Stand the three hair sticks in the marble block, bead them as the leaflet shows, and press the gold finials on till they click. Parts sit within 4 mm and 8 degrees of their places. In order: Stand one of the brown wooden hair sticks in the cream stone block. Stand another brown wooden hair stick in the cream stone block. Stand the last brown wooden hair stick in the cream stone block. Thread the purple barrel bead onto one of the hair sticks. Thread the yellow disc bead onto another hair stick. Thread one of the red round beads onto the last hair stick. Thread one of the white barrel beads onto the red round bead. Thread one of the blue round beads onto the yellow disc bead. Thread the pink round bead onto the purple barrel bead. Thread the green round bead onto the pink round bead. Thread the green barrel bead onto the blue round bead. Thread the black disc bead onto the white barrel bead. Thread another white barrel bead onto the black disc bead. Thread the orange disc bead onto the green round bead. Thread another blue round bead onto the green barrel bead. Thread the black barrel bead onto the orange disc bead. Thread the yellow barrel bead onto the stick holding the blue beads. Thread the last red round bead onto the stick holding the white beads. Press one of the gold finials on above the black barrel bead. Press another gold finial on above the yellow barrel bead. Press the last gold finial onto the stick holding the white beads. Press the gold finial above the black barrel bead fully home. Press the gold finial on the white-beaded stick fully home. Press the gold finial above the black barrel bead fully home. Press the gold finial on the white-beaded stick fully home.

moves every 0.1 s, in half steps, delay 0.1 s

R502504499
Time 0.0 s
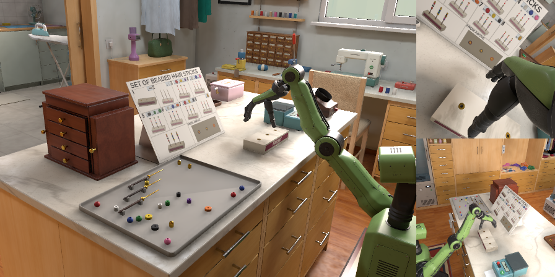C521 R558609588500600500416500554096t515488623i521606624m504606625r487607622e618621560

R502502499
R502496499e504488498
R502486499e500480500
R502476499e500470500
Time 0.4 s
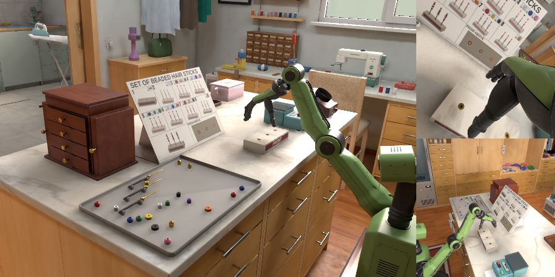C521 R558608589500600500416500554096t515488623i521606624m504606625r487607622e618618560

R502468499e502460499
R502460499e507448495
R502454499e519432488
R501448497e530418478
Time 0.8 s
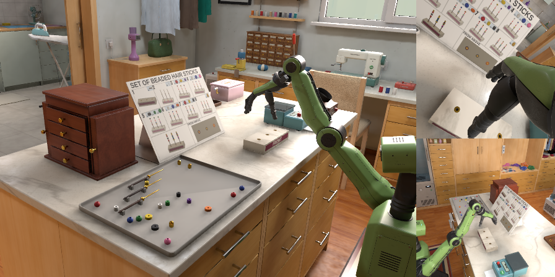C521 R558599589500600500416500555096t515488623i521606624m504606625r487607622e619608559

R501450497e522428484
R501454497e510442493
R500460500e502454499
R502460499e498456501
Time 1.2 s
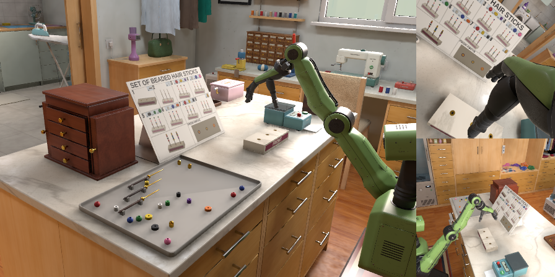C521 R558588588500600500416500555096t515488623i521606624m504606625r487607622e622595557

R502460499e498456501
R502454499e508446494
R502454499e510444493
R504454498e507448497
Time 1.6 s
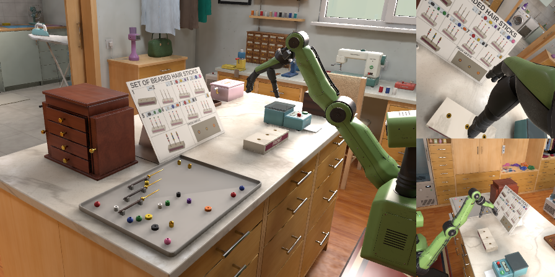C521 R558577588500600501416500555096t515488623i521606624m504606625r487607622e622585557

R500458500e502452499
R500460500e502454499
R502458499e500454500
R502458499e498456501
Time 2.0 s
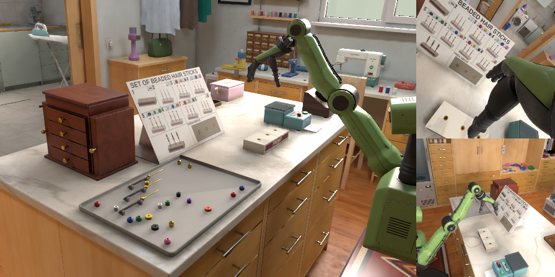C521 R558568588500600501416500555096t515488623i521606624m504606625r487607622e622575557

R502458499e504450498
R502460499e500454500
R503458497e500454500
R502456499e505450496
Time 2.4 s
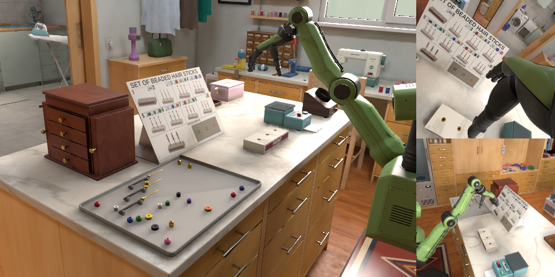C521 R558558588500600500416500555096t515488623i521606624m504606625r487607622e621566557

R502456499e507448495
R504456498e504450498
R502460499e498456501
R500464500e488468507
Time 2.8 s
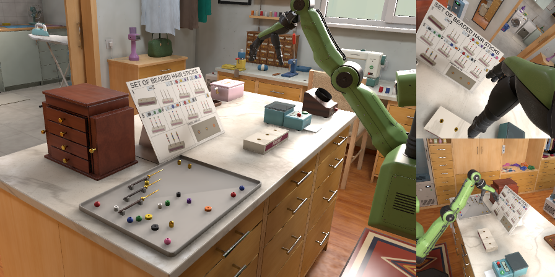C521 R558548588500600500416500555096t515488623i521606624m504606625r487607622e621556557

R502470499e475486517
R502482499e483490512
R502492499e496486502
Re505488496
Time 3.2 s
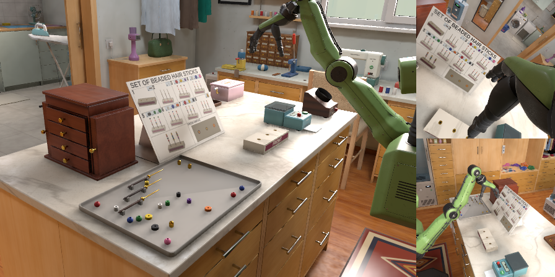C521 R557543589500600500416500554096t515488623i521606624m504606625r487607622e618554560

hold
R501504497
hold
hold
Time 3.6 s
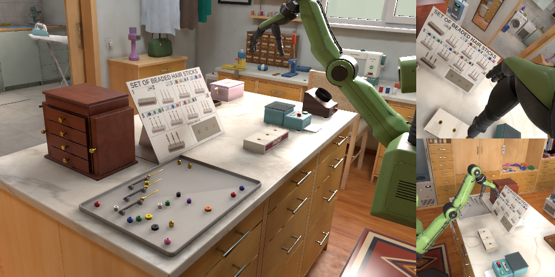C521 R558542588500600500416500554096t515488623i521606624m504606625r487607622e618553559

hold
R502498499e502490499
R502490499e502482499
R502480499e502472499
R502472499e504464498
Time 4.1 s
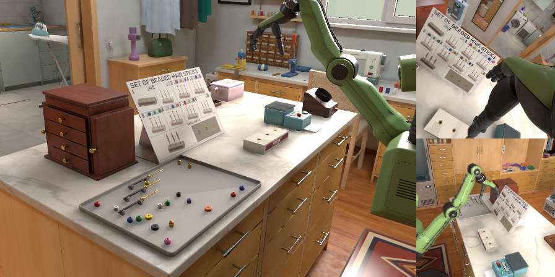C521 R558540588500600500416500554096t515488623i521606624m504606625r487607622e618551560

R502464499e504456498
R502456499e512442493
R502448499e525422483
R504448498e527422482
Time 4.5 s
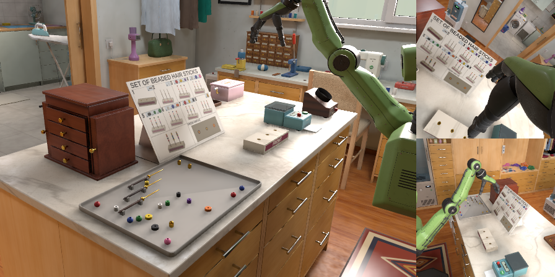C521 R557531589500600500416500555096t515488623i521606624m504606625r487607622e620539558

R503452497e517434488
R500456500e510444493
R500456500e504450498
R502458499e500454500
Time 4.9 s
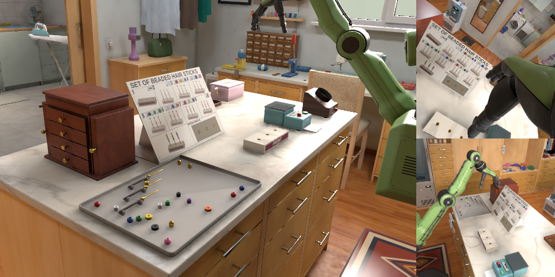C521 R558520589500600500416500555096t515488623i521606624m504606625r487607622e622527557

R502458499e500456500
R502458499e502454499
R502458499e502452499
R502458499e502452499
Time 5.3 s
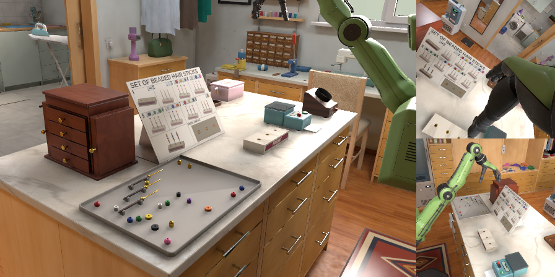C521 R558510589500600500416500555096t515488623i521606624m504606625r487607622e621517557

R501458497e502452499
R501454497e508444494
R501456497e508446494
R504456498e502452499
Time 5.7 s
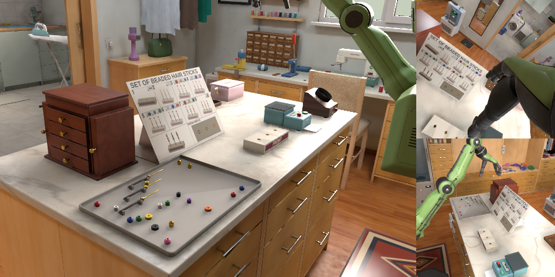C521 R557500589500600501416500555096t515488623i521606624m504606625r487607622e622506557

R502458499e502454499
R500458500e504450498
R502458499e502452499
R504458498e502452499
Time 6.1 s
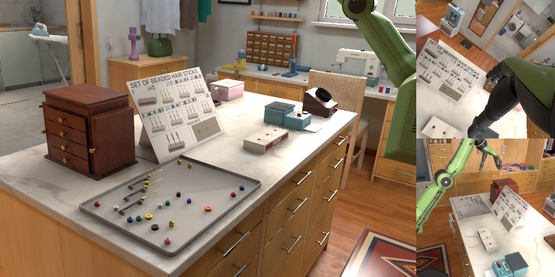C521 R557490589500600500416500555096t515488623i521606624m504606625r487607622e622497557

R502456499e506450498
R502456499e506448498
R502460499e495460504
R502468499e478482514
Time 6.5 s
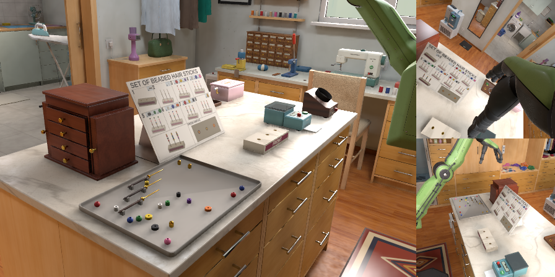C521 R558480589500600500416500555096t515488623i521606624m504606625r487607622e621487557

R502478499e477492517
R500490500e490490507
R502498499e502488499
hold
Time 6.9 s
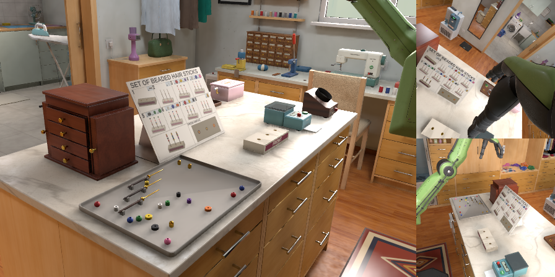C521 R557475589500600500416500554096t515488623i521606624m504606625r487607622e617487560

R505502496
hold
hold
hold
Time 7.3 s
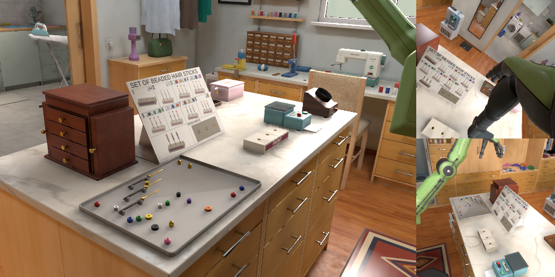C521 R558475588500600500416500554096t515488623i521606624m504606625r487607622e618486560

R500506500
R501510506
R496518517498502501500
R494528527496504502500
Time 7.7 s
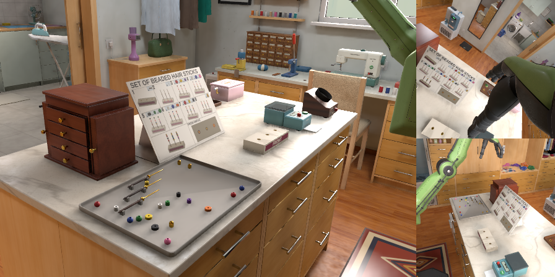C521 R557476589500600500416500554096t515488623i521606624m504606625r487607622e617488561

R490538537496504502500
R489546546496504502500
R489556555496506502500
R490566563494508501500
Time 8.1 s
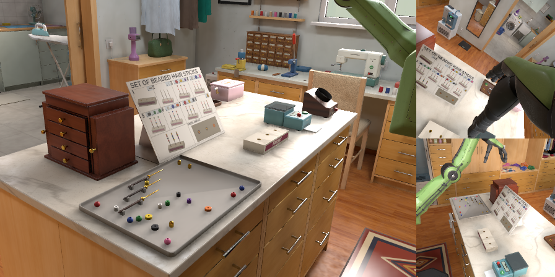C521 R555484598499600497418500557096t515488623i521606624m504606625r487607622e614496568

R491578569494510501500
R493586575496512500500
R499596579496512500500
R506606580497514499500
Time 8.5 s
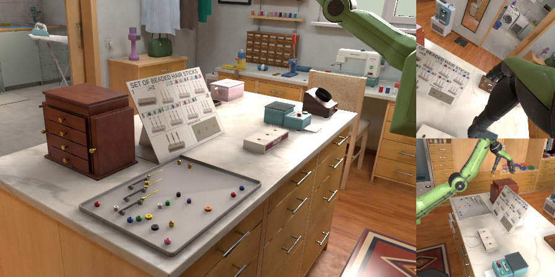C521 R553500612498600493423503563096t515488623i521606624m504606625r487607622e611510577

R513616581499514498500
R519622581499516498500
R529626579500516496500
R540628572502516495500
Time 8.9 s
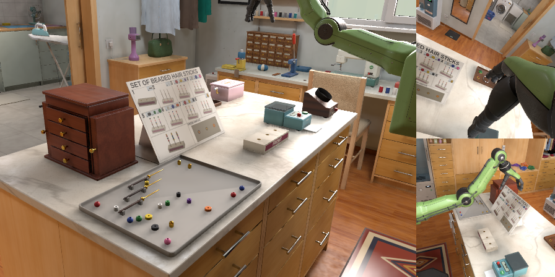C521 R555524629498600493430504571096t515488623i521606624m504606625r487607622e612532587

R548630566506514493500
R556628559508514492500
R561624552507514491500
R567620545508514488500
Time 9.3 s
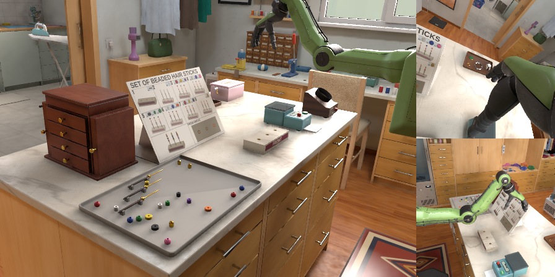C521 R565550643503600497438504579096t515488623i521606624m504606625r487607622e619556593

R572614536510512487500
R573604528512510486500
R573594519512508486500
R571586513512506486500
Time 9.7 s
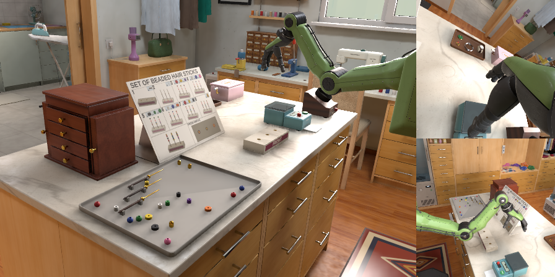C521 R580573650511599503445503584096t515488623i521606624m504606625r487607622e631576595

R569576508512504486500
R564566503510502487500
R558558499510502487500
R551550498508500488500
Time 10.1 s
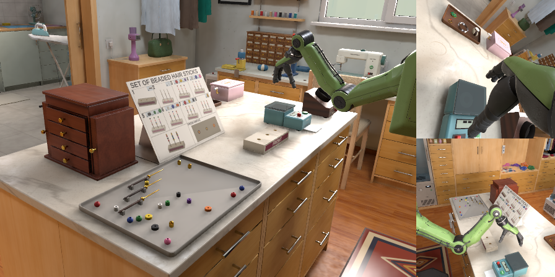C521 R594588652521597511448501585096t515488623i521606624m504606625r487607622e645589595

R544540496507500491500
R537532495507500491500
R531526496506500493500
R522520495504500494500
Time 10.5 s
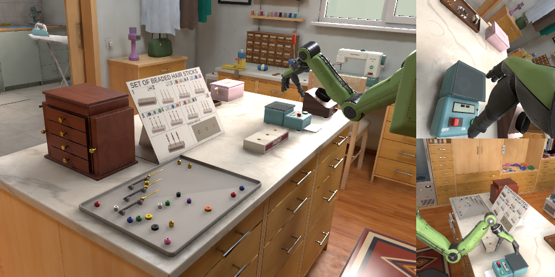C521 R603595652527595517447500585096t515488623i521606624m504606625r487607622e654595594

R515514496
R507508497501500497500
R502504499
hold
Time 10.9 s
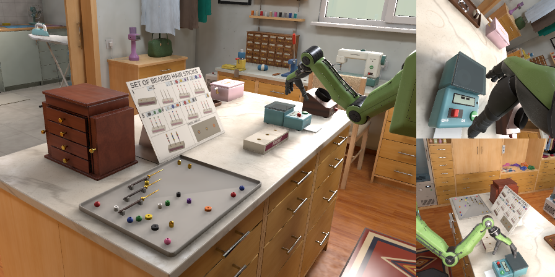C521 R606597651529594518447500585096t515488623i521606624m504606625r487607622e656597593

hold
B500500501
B500500505
B500500511
B500500518
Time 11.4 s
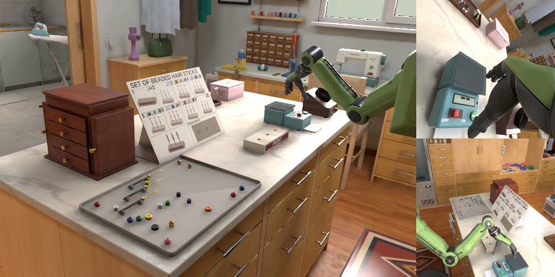C521 R605597651529594518447500585096t515488623i521606624m504606625r487607622e654596593

B500500525
R497502499 B500500531
B500500537
B500500543
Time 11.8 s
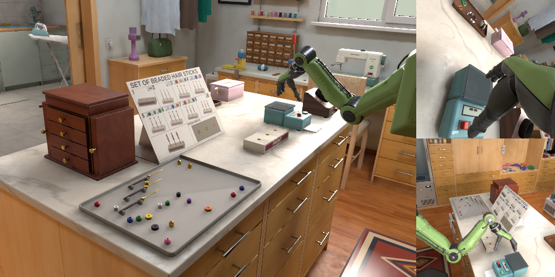C521 R592597645527594520440500580096t515488623i521606624m504606625r487607622e645596592

B500500549
R498502499500498500500 B500500555
B500500560
B500500564
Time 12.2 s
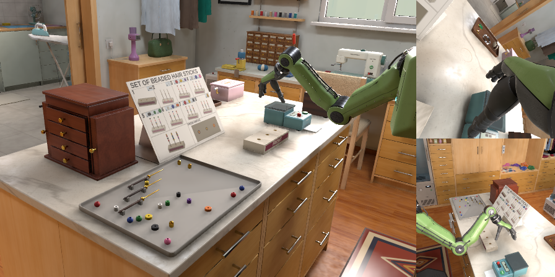C521 R569597633524594524429500570096t515488623i521606624m504606625r487607622e628597587

B500500568
B500500573
B500500577
B500500580
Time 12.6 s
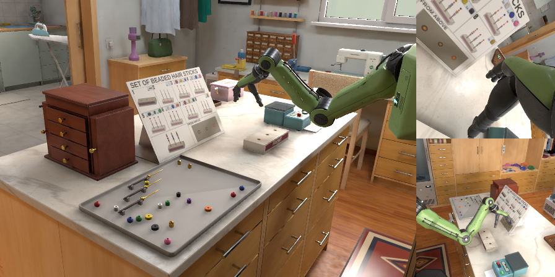C521 R541597610519594529416500554096t515488623i521606624m504606625r487607622e608597577

B500500582
R500502498 B500500584
B500500586
B500500588
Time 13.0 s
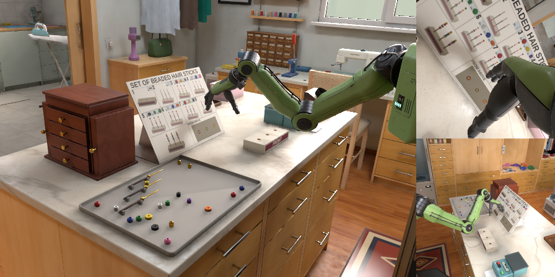C521 R515597576511594532405500532096t515488623i521606624m504606625r487607622e587597560

B500500589
B500500589
B500500588
B500500587
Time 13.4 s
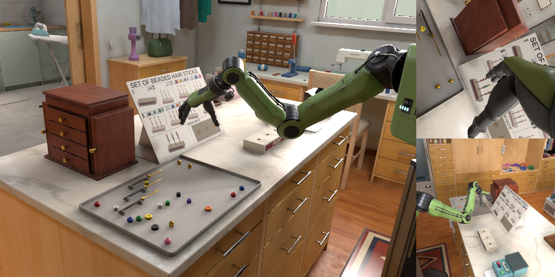C521 R496598534503594534400500507096t515488623i521606624m504606625r487607622e571597537

B500500586
B500500585
B500500582
B500500579
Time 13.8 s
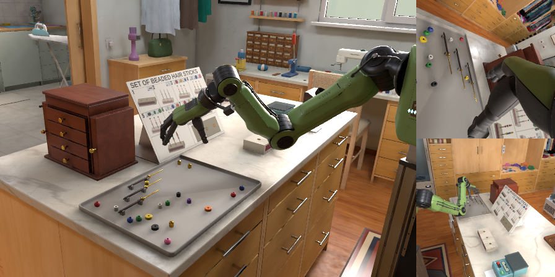C521 R489598491494594534402500482096t515488623i521606624m504606625r487607622e561597513

B500500576
B500500572
B500500568
B500500563
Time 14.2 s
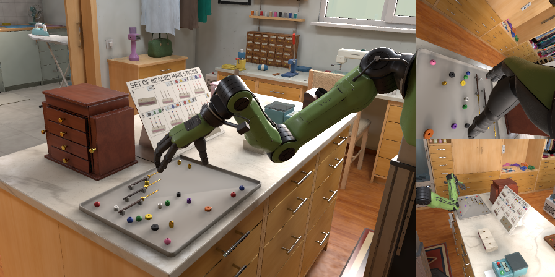C521 R492597452487594532408500461096t515488623i521606624m504606625r487607622e557597490

B500500558
B500500553
B500500548
B500500542
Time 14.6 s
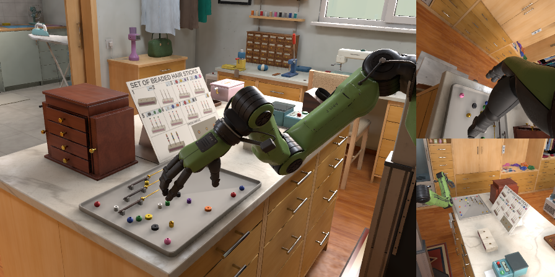C521 R500597424482594529416500446096t515488623i521606624m504606625r487607622e558597472

R501502502 B500500536
B500500529
B500500523
R498500501500500500500 B500500516
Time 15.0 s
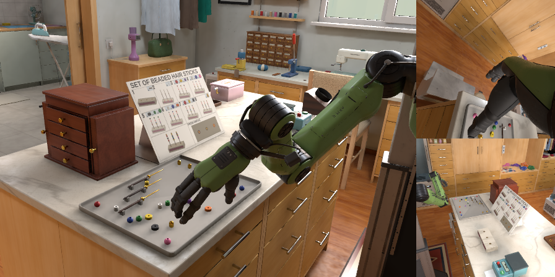C521 R507597408479594527421500438096t515488623i521606624m504606625r487607622e560597463

B500500510
B501500504
R501502502 B506500500
B516500499
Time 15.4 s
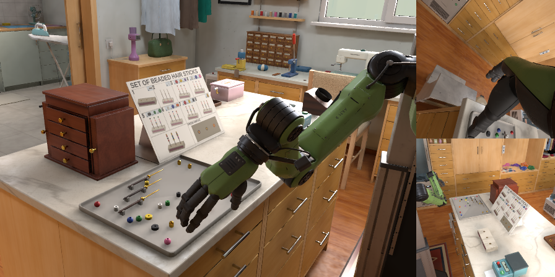C521 R509597404478594527423500436096t515488623i521606624m504606625r487607622e559596460

B526500500
B536500500
B545500500
B553500500
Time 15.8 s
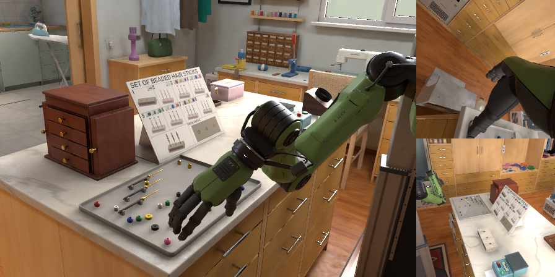C521 R504597393478594527423500436096t515488623i521606624m504606625r487607622e553597448

B559500501
B564500501
B568500501
R499504498 B570500500
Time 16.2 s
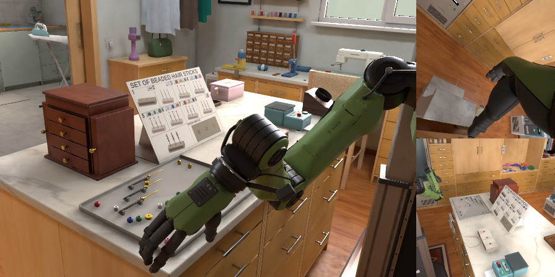C521 R493597370478594527423500436096t515488623i521606624m504606625r487607622e542597424

B571500500
B571500501
B569500501
B565500501
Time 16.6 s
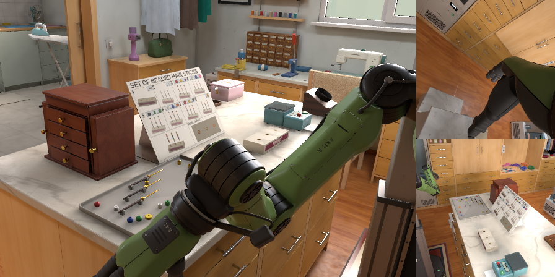C521 R480597343478594527423500436096t515488623i521606624m504606625r487607622e529597397

B559500501
B553500501
B545500500
B537500500
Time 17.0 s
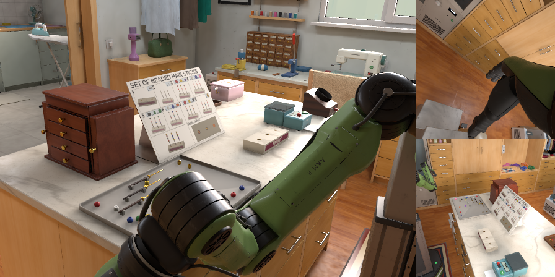C521 R470598321478594527423500436096t515488623i521606624m504606625r487607622e520597376

B527500500
B517500500
B507500499
B501500495
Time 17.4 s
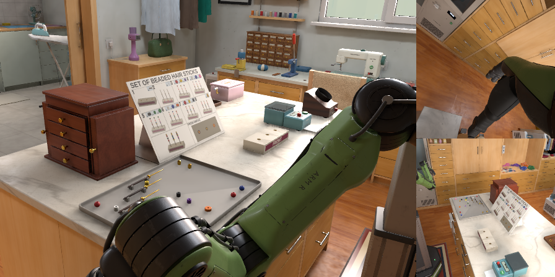C521 R465598311478594527423500436096t515488623i521606624m504606625r487607622e516597369

B499500487
B500500476
R498502501500502500500 B500500465
B500500455
